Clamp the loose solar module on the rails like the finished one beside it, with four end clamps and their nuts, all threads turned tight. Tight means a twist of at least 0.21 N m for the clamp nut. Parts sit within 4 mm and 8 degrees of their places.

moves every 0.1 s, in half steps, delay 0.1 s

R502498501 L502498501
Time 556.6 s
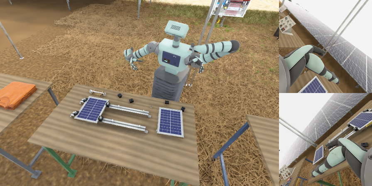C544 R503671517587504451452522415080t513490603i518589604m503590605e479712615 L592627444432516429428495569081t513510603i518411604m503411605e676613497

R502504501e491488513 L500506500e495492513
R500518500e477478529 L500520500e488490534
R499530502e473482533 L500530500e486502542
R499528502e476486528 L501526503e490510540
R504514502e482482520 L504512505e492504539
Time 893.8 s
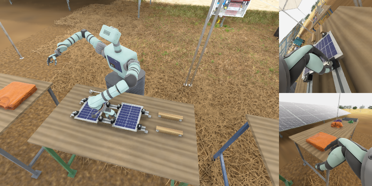C544 R290693543505572430400500494034t513507605i513571605m505536562e355652636 L454720405504600501403504478012t513478604i513444605m505463562e487651432

L503498499500402500500
L503498499502402501500
L504498500501400503500
L506498501500400500500
L507498499500402500500
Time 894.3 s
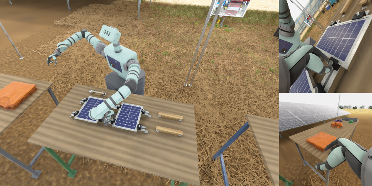C544 R290693543505572430400500494034t513507605i513571605m505536562e355652636 L453720405501600504461505408012t513478604i513444605m505463562e494660430

L507498499500402500500
L504498500499400502500
L504498502499400502500
L504498502499400502500
L503496504499400502500
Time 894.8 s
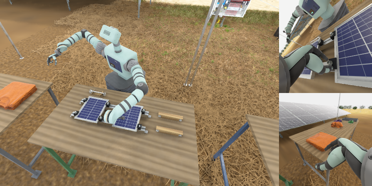C544 R290693543505572430400500494034t513507605i513571605m505536562e355652636 L454721405498600504544505410012t513478604i513444605m505463562e512665432

L503496504499400502500
L503496504499404502500
L500496504499426502500
L500498504498452504500
L501498503499476502500
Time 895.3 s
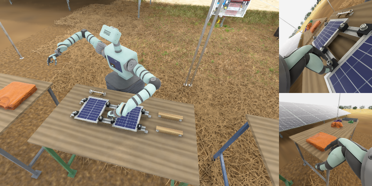C544 R290693543505572430400500494034t513507605i513571605m505536562e355652636 L455720405496600501597504476012t513478604i513444605m505463562e532660441

L501498503500492500500
hold
hold
hold
L499500502499492502500t500495500i500505500
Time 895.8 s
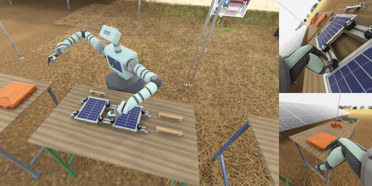C544 R290693543505572430400500494034t513507605i513571605m505536562e355652636 L454721405495600501599505487012t513478604i513444605m505463562e534658443

L497502501499484502500
L499500502499488502500i500505500
Lt500496500i500505500
Lt500501500i500505500
L500496500500504500500t500501500i500506500
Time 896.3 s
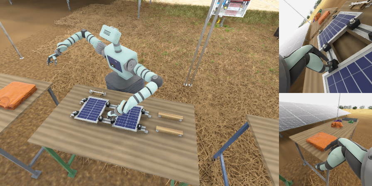C544 R290693543505572430400500494034t513507605i513571605m505536562e355652636 L454721405494600500600506495004t513473605i513450606m505463562e535658443

L500498500500520500500t501496499i501504499
L502498501500540500500t501489497i502508496m500500498
L502498501500564500500t501483495i502513494m501500497
L502498501498584499500i502514494
L502498501498592499500m500500497
